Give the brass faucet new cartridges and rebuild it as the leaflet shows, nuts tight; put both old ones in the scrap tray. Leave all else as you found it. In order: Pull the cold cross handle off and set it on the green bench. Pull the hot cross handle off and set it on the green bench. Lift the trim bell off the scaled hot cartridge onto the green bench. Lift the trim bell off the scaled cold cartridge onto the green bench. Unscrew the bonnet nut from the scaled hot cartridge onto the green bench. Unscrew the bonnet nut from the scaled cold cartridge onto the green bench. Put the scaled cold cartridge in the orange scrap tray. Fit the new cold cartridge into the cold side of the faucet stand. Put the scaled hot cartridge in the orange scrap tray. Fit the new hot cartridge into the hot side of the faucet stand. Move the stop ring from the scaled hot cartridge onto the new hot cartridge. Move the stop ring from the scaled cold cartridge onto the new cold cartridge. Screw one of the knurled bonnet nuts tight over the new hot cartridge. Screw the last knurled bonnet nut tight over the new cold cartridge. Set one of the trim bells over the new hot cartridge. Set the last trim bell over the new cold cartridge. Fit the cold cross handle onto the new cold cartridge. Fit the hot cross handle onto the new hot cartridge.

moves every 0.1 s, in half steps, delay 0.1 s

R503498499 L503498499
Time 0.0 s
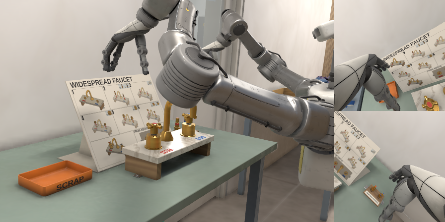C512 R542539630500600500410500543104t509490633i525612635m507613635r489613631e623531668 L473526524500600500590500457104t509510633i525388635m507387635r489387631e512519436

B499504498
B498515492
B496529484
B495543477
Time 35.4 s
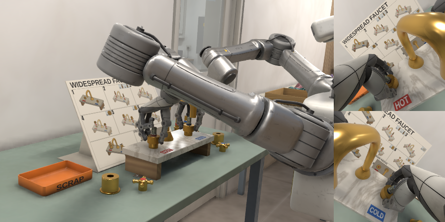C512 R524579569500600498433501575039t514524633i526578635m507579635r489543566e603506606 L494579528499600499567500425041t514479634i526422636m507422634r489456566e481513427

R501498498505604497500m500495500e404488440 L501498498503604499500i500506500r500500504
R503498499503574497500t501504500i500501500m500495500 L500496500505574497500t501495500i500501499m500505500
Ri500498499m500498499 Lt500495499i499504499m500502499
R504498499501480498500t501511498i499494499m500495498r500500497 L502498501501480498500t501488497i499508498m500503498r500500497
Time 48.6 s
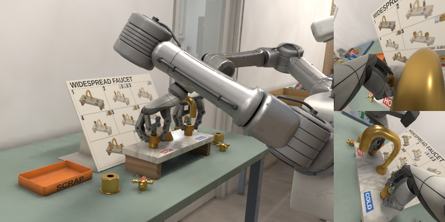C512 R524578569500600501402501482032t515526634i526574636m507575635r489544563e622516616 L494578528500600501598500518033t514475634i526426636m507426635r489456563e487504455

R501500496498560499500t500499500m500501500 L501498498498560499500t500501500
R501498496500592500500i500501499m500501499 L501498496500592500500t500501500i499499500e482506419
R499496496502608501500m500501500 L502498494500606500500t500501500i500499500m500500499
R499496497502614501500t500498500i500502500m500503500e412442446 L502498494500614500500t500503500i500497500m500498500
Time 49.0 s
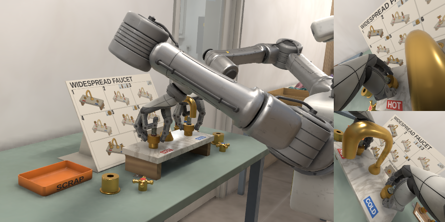C512 R525579569501600499404501526036t514525634i526577636m507578635r489543565e620512614 L494578529500600500597500474036t514476634i526424636m507424635r489456565e486504448

R498496499503616499500 L501500496501618498500m500498500
R500498500503616499500t500502500i499497500m500498500r500500506 L501500498503616499500t501496500i500504500r500500506
R501498498504612499500t501504500i499494499m500496500 L501498498503610497500t501494500i500506500
R501498498505602497500i500494499m500496500e408490441 L498498499503600497500i500506500e482562446
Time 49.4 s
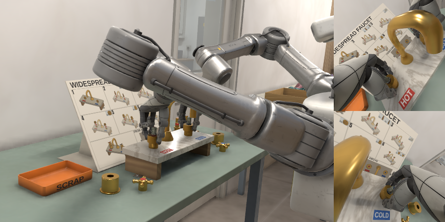C512 R524578569499600499461501592036t514525634i526576636m507578635r489543570e597502601 L495579528499600498539499408036t514475634i526425636m507422635r489457570e480515423

R503498499503566497500t500499500i500499500m500496500 L498496499504566499500i500503499
R504498499501528498500m500495500 L500498500504528499500t501491498i499505498m500503499r500500499
Rt500503500i499498500m500498500 L504498501t501484496i498508497m500507498r500500497
Rt501510498i499495499m500496498r500500498 Lt501485497m500506499
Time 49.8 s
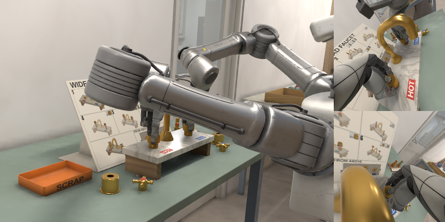C512 R524578569500600500490500599035t514524634i526576636m507576636r489543571e590501596 L494579528499600500510500401034t514475634i526426635m506423634r489456570e479519419

R503500499501496498500t501517496i499491498m500493497r500500497 L502496501501496498500t501486497m500503500r500500497
R503500499501464498500t501516496i499490497m500492497r500500497 L504498499499464497500t501489498i499507499m500501500r500500497
R503498499500426500500t501516496i499489497m500491497r500500497 L504498499498426499500t501489498r500500497
R504498501499398502500t501515497r500500497 L506498502500398500500t500489497m500502499r500500497
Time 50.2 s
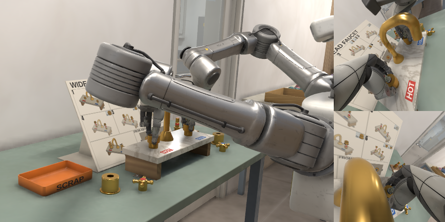C512 R524578569501600500474500596032t515527634i526575635m507575635r489543568e592501597 L494579528501600500526500404033t515474634i526425635m506425634r489456566e480518419

R502498501499388502500t501515497r500500497e596522560 L503498503499388502500t500488497i499509498m500503499r500499497
R503498499497384501500t501516497i498490498r500501497 L501498503499382502500t501486497i499510498m500504499r500499497
R503498499497382501500t501516496r500501497 L502496501497380501500t501484496m500505499e525454626
R503498499497384501500t501516496r500501497 L502498501497384501500t501484496r500499498
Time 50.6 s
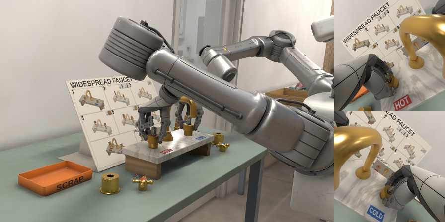C512 R524578569501600500413501549032t515527634i526575635m507575635r489544564e610505608 L494579528501600501587499451032t515474634i526426636m506425634r489455562e483507434

R503498499497390501500t501516496m500492498r500501497 L502498501497392503500t501483496m500504499
R501498498497412503500t500509498i499494499m500495499r500500499 L503498499497412503500t500490498i499505499m500502499
R501498498497452503500t500501500i500499500m500499500r500500501 L503498499497452501500t500498500i500501500m500501500r500501501
R501498496497502501500t500499500i500501500m500501500r500499502 L501498498498500499500t500501500i500499500m500499500
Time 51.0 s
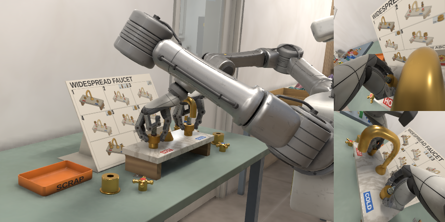C512 R524578569500600501402501483032t515526634i526575636m507575635r489545561e622517617 L494578528500600501599500517033t515474634i526426636m506425634r489455561e488503455

R502500494498552499500 L501498496498550499500
R501500496500586500500t500499500i500501500m500501500r500500501e464438467 L501498496500586500500t500501500i500499500m500499500e482504425
R499498497502606501500 L501498496500606500500t500501500i500499500m500499500
R499496497502616501500t500497500i500502500m500502499 L501498496500614500500t500503500i500498500m500498500
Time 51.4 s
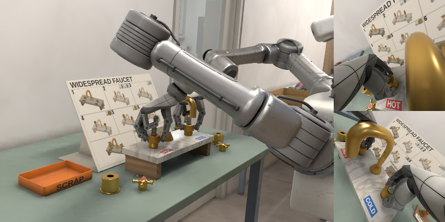C512 R525578569501600499405501531036t514525634i526577636m507578636r489544563e617509612 L494578529500600499595500468037t514476634i526424636m506423635r489456562e485503444

R498496499502618501500i499502499 L499500496502616501500t500502500
R500498500503616499500t500502500i500497500m500498500r500499508e393462434 L499500496503616499500t500497500i500504500m500500501r500501510
R501498498503612497500t501505500i500495500m500496500 L501500496503612499500t501494500i500507500m500504501
R501498498505606497500 L501498498503604497500i500507499r500500507
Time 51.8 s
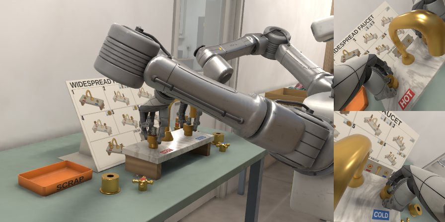C512 R524578569500600498457501590035t514525634i526576636m507577635r489543570e598501601 L494578528499600499543499410035t514475634i526425636m506423635r489457570e481513424

R503498499504576499500t500499500i500499500 L500496500505574497500t500500499i499502499m500505500
Rt500505499i499496499m500498499 Lt500495499i499506499m500502499e494524486
R504498499501480498500t501512497i499493498m500495498r500500497 L504498499501480498500t501487497i498509498m500503498r500500497
R506498500501434498500t502519496i499491498m500492498 L506498500498434499500t502480496i498512497m500506497
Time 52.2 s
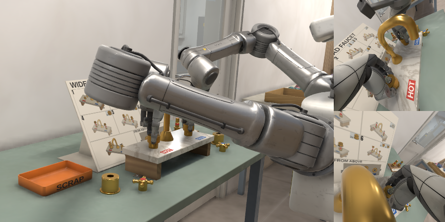C512 R524578569500600500483500599033t515527634i526575635m507577635r489544571e592501596 L494578528500600500518500402033t514475634i526426636m506425635r489456571e480517419

R506498502500404500500t501517496r500500497 L504498499498404499500t502481496r500500497
R504498501500388500500t501516496i499491498r500500497e594520560 L504498501500390500500t501483496r500500497
R504498501498382499500t501516496m499492498r500500497 L504498501499384502500t501483496i498513497r500500497
R504498501497380501500t501516496r500500497 L502498501499380502500t501483496r500500497
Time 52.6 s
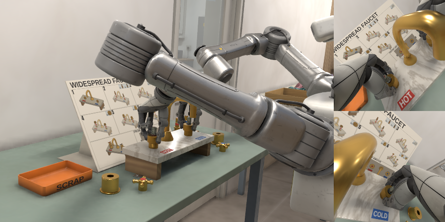C512 R524578569502600501421501561032t515528634i526575635m507576635r489544566e609504607 L494578528502600501579499438032t515473634i526426636m506426635r489456566e483506433

R504498501497384501500t501516496r500501497 L502498501497384501500t501483496r500499497e527466626
R502498501497390501500t501516496r500501497 L502498501497390503500t501483496r500499497
R500498500497404503500t500511497i499494498m500494498 L502498501497404503500t501488497i499508498m500504499
R500498500497444503500t500503500i500498500m500498500r500499501 L503498499497442501500t500496500i500502500m500501500r500501501
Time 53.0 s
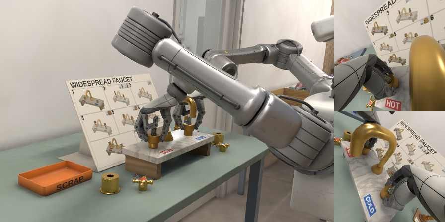C512 R525578569502600501400502497031t515527634i526574635m506576635r489545563e620513615 L494578528500600501600500503032t515474634i526427636m506426635r489455563e487502450

R500498500497490503500t500500499i500501500m500501500r500499502 L503498499497488501500t500500499i500499500m500499500r500501502
R501498498498542499500t500500499 L501498498498542499500t500501500
R501498496500580500500t500500499i500501500m500501500 L501498498498582499500i500499500m500499500
R499498496502604501500t500499500i500501500m500501500 L501498496500604500500t500501500i500499500
